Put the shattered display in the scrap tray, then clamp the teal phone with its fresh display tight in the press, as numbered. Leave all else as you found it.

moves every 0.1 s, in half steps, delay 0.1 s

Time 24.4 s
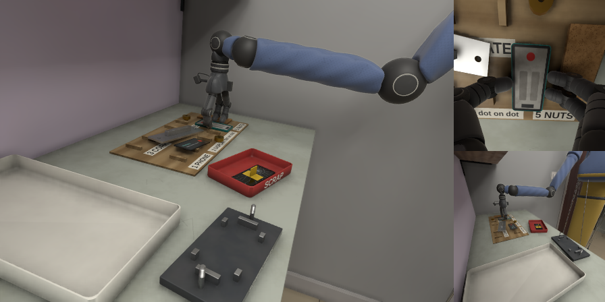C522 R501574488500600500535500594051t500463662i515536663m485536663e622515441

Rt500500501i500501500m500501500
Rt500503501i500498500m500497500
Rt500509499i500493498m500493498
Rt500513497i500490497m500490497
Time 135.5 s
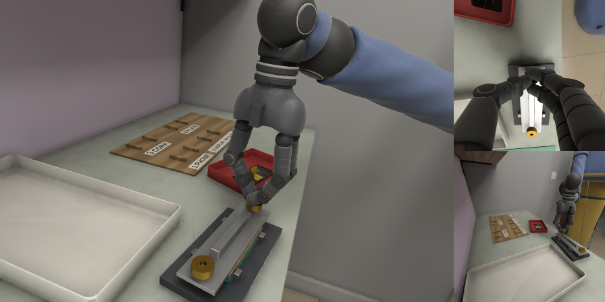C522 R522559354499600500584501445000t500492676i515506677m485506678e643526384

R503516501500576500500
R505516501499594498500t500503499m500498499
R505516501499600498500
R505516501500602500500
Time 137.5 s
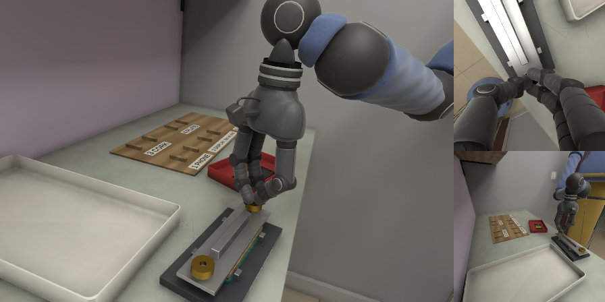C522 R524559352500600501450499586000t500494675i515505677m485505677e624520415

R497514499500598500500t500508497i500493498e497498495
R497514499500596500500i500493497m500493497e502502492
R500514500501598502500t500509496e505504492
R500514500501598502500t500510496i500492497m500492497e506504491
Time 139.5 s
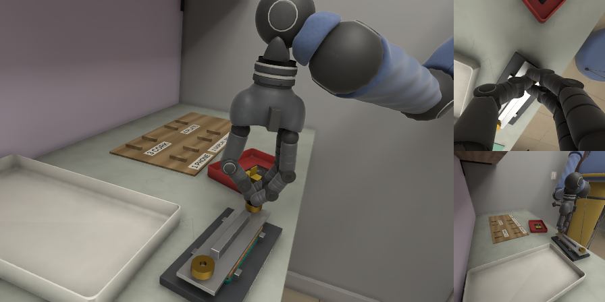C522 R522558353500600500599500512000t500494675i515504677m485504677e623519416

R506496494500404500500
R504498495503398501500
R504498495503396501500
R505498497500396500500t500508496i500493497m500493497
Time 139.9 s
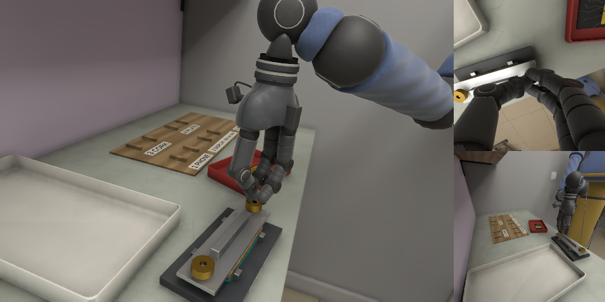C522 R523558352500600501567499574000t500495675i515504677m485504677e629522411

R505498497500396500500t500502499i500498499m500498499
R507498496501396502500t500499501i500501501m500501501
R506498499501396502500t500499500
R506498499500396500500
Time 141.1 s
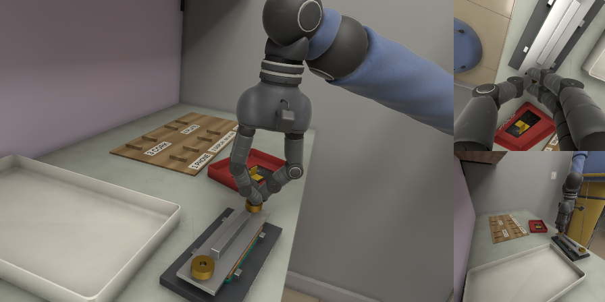C522 R524558353500600500400500493000t500492675i515505678m485505678e644528390

R501498502503412501500i500499500
R499496503503416501500i500499500e495496489
R499496503502416499500e493498500
R500496500500418500500e492498502
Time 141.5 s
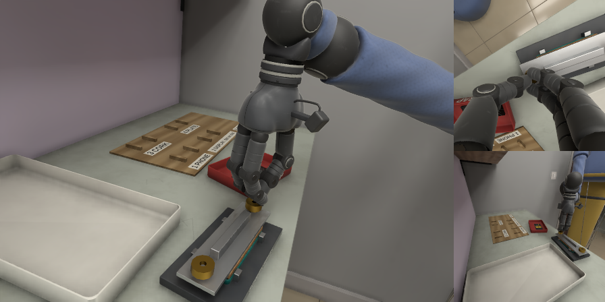C522 R524558354499600501426500433000t500493676i515505678m485505678e644527384

R500498500500418500500e495498503
R500498500502416499500t500501500e493498504
R499498498503416501500e492496498
R499496498501416502500e493496497
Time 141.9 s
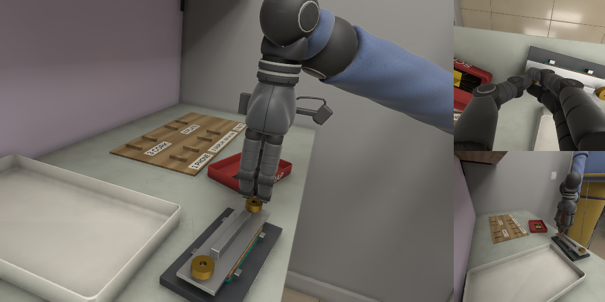C522 R523558354500600500479500402000t500493676i515505678m485505678e644526384

R499496498500416500500e493498500
R499498498502416499500i500499500e492498502
R501498497502416499500i500499500e492498502
R501498497500418500500t500501500i500500499e494498501
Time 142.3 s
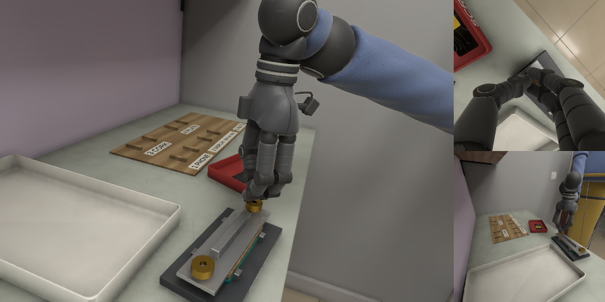C522 R523558354500600501541501409000t500493676i515505678m485505678e643526384

R501498497500416500500t500500501i500500499e494498501
R500498496501418502500t500499500
R501498495501424502500t500500499e493496497
R502498496502438499500t500500499m500500499e493498504
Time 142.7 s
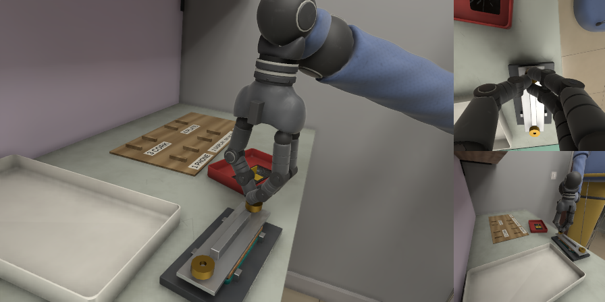C522 R522558354499600500586501449000t500493676i515506677m485505678e643526383

R502496499502464499500t500501500i500499500m500499499
R502496499500488500500
hold
Rm500499500
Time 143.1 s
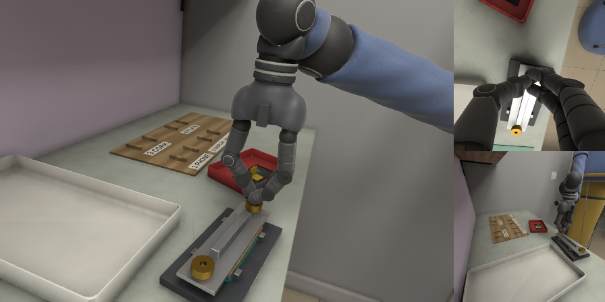C522 R522558354500600500596500471000t500493676i515506678m485505677e642526383

hold
hold
Rm500499500
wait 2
R502502499
R502508499
R502514499
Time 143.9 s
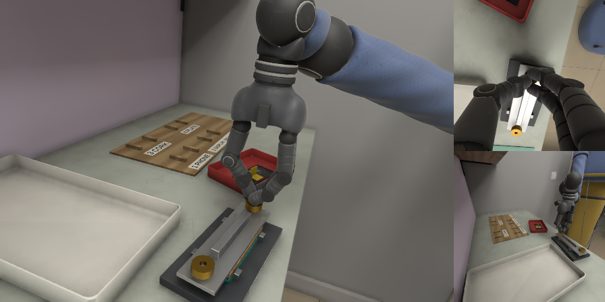C522 R522558354500600500595500470000t500493676i515506678m485506678e643526383

R502514499500504500500
R502516499500524500500t500503499i500497499m500497499
R503516501500550500500t500508496i500493497m500493497
R503516501500578500500t500510495i500492496m500491496
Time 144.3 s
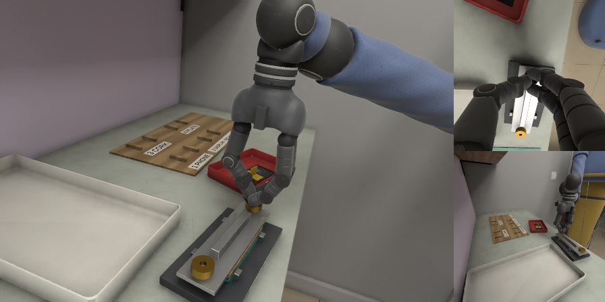C522 R522559354499600500591501459000t500493676i515506677m485506678e642526384

R505514501500594500500t500511495i500491496
R507514500500600500500t500511495i500491496m500491496
R507514500498604501500
R509514499497604499500e494504541
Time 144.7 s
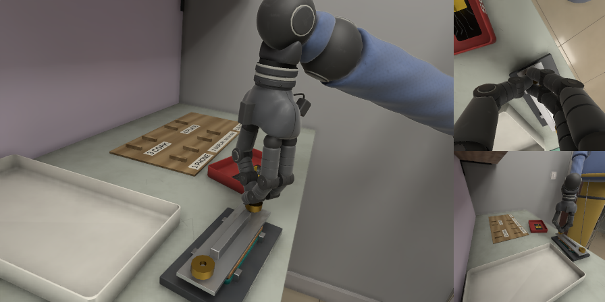C522 R522559354499600501544501410000t500494675i515504676m485504677e642527391

R509514499497602499500e491502538
R508512498499602498500e492500533
R507512496500604500500
R507512496498604501500
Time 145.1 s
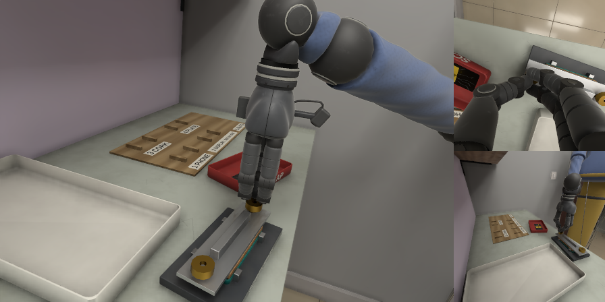C522 R523559354500600501470501405000t500494675i515504676m485504677e639527400

R506512494498604501500
R506512494498602501500
R505512492498602501500
R503512493498602501500
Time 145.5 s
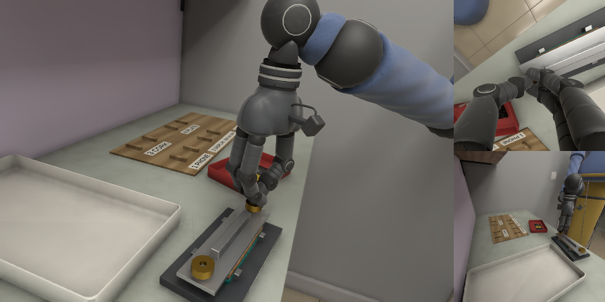C522 R524559354500600501412500452000t500494675i515504676m485504677e635526406

R501512495498604501500e474486523
R501512495498604501500
R501512495498602501500
R500512496500604500500
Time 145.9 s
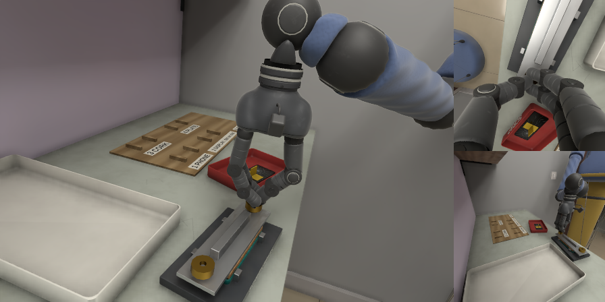C522 R524559353500600500403500526000t500495674i515504676m485504677e629523412

R500512496501602502500
R498512497501600502500
R498512497498600501500e483490503
R497512499498600501500e495498496
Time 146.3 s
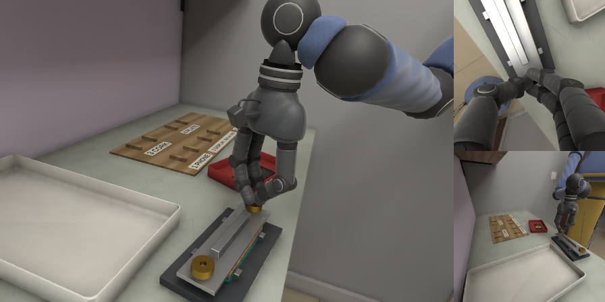C522 R524559352500600501447499585000t500495674i515504676m485504676e622519416

R497512499500598500500e502502492
R498512501501598502500e504504491
R498512501501598502500e505504492
R498512501499598503500e505502492
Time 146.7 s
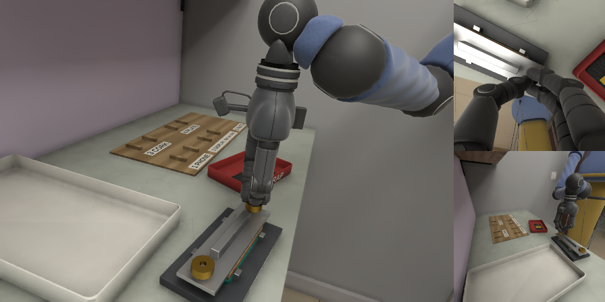C522 R523559352500600500517500599000t500495674i515504676m485504676e620518417

R499512503498598501500e505502492
R499512503500598500500e505504492
R501512502500598500500e505504492
R502512503501590502500e506504494
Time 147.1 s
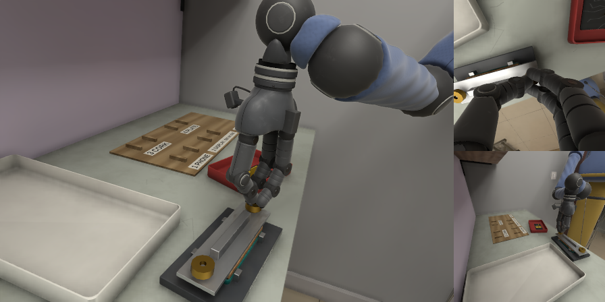C522 R522560352500600500578500562000t500495674i515504676m485504676e620518416

R504512502500576500500e506504494
R503512501500552500500e505504492
R503512501502524499500e505504492
hold
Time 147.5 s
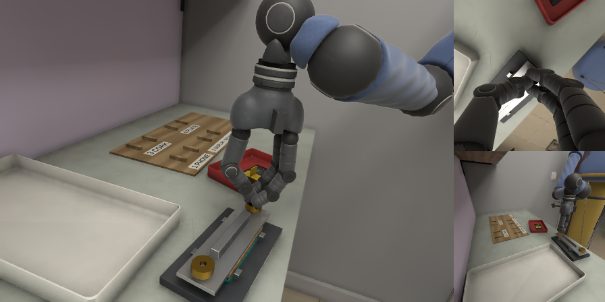C522 R522560353499600500598501519000t500495674i515504676m485504676e620517417

hold
hold
R504502500e513506490
R504492500500498500500e518510487
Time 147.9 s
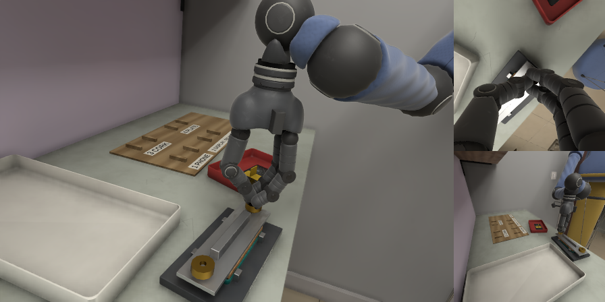C522 R522560353500600500598500519000t500495674i515504676m485504676e620517417

R503488498500476500500e518512487
R504486495501448502500e517510485
R505490497501424502500e523512477
R505496497502408499500e531516470
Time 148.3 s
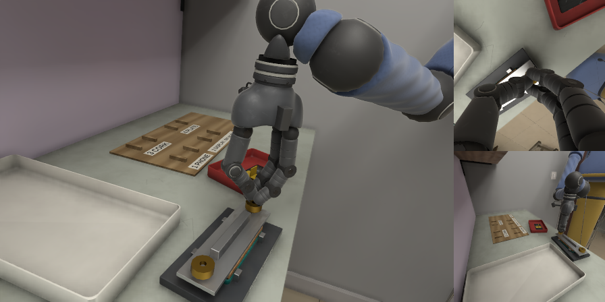C522 R522558353499600500590500544000t500495675i515504677m485504677e623520415

R506498494502402499500
R504498495501400502500
R505500497501398502500
R506498499500398500500t500505498i500495499m500495499
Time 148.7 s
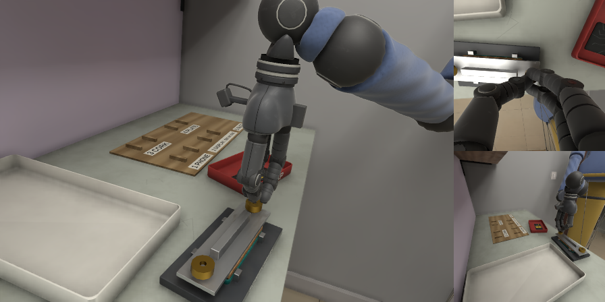C522 R523558352500600501536499593000t500495675i515504677m485504677e630523409

R506498499500400500500t500499500i500500501m500500501
R504498500501400502500t500498501i500501501m500501501
R506498499501400502500t500498500i500502500m500501500
R507498500502398499500t500499500i500501500
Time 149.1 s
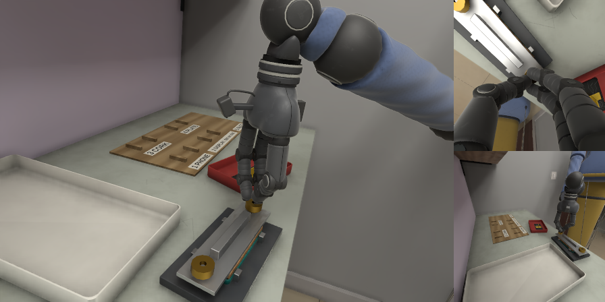C522 R523558352500600500462500592000t500493676i515505678m485505678e637526403

R504496500502398499500
R503498501500400500500t500501500i500499500
R504498502500400500500m500499500
R504498502501400502500
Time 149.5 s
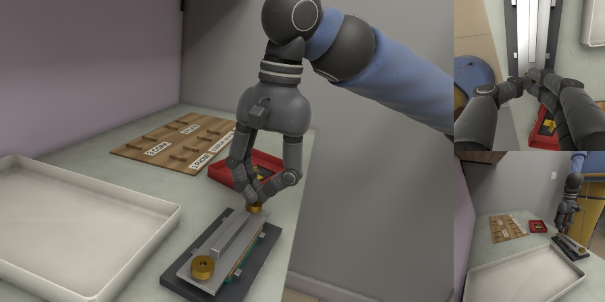C522 R524558353500600500409500541000t500493675i515505678m485505678e641527396

R503498501503398501500m500499500
R501498502502398499500t500499500i500500499m500500499
R499496503502400499500t500499500m500500499
R501496502500402500500t500501500
